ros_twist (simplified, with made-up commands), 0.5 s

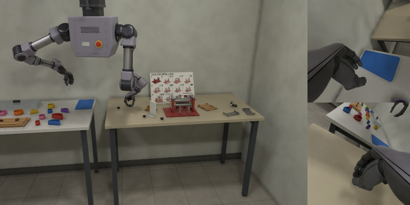R 265 -161 80, 0 0 -100, -1 100 0, 18, tips 15 30 124, 22 63 125, 5 63 125, -12 41 57, -27 39 52. L 318 385 231, 1 0 -100, -94 34 -1, 31, tips 15 -24 124, 23 -70 125, 5 -70 125, -13 -70 121, -33 -71 109. Base. Camera -1683 -619 822, 93 12 -34, 13 -99 0

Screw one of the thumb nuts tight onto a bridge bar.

right_twist: {linear: {x: 0.001, y: 0.000, z: 0.014}, angular: {x: 0.00, y: 0.00, z: 0.00}}
right_gripper: {position: 0.004}
right_thumb: {thumb_x: 0.000, thumb_y: 0.000, thumb_z: 0.000}
right_index: {index_x: 0.000, index_y: 0.000, index_z: 0.000}
right_middle: {middle_x: 0.000, middle_y: 0.000, middle_z: 0.000}
right_ring: {ring_x: 0.000, ring_y: 0.003, ring_z: -0.003}
right_little: {little_x: 0.000, little_y: 0.000, little_z: 0.000}
left_twist: {linear: {x: 0.000, y: 0.000, z: 0.010}, angular: {x: 0.00, y: 0.00, z: 0.00}}
left_gripper: {position: 0.031}
left_thumb: {thumb_x: 0.000, thumb_y: 0.000, thumb_z: 0.000}
left_index: {index_x: 0.000, index_y: 0.000, index_z: 0.000}
left_middle: {middle_x: 0.000, middle_y: 0.000, middle_z: 0.000}
left_ring: {ring_x: 0.000, ring_y: 0.000, ring_z: 0.000}
left_little: {little_x: 0.000, little_y: 0.000, little_z: 0.000}
cmd_vel: {linear: {x: 0.000, y: 0.000}, angular: {z: 0.000}}
